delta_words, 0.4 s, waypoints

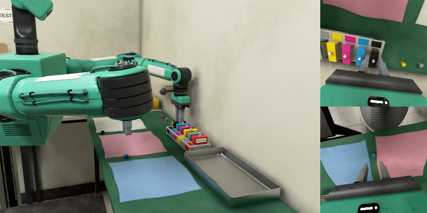R -111 317 892, 0 100 0, -34 0 94, 34. L 97 365 1161, 0 100 -2, -34 2 94, 26. Base. Camera 428, 1 25 97, 100 -2 0

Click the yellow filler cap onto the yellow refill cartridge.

R right 0 cw 1 L left 4 up 32 away 21 cw 1 B500500500
